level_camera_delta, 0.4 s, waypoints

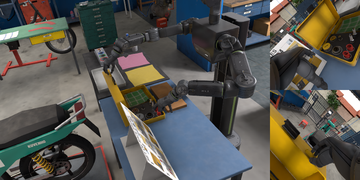R -253 730 1274, -13 99 -6, -87 -15 -47, 12, tips 13 28 104, 20 53 106, 5 52 105, -8 34 56, -18 32 50. L 61 848 978, -9 100 1, 99 9 -9, 81, tips 12 11 103, 20 -89 104, 6 -89 105, -8 -34 55, -18 -33 50. Base. Camera 993, -7 57 82, 99 12 0

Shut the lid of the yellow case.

R576500526493499511499t500499500i500499500m500500500r500500501l500500500 L500499501t500500500i500500500m500500500l500500500 B500500500
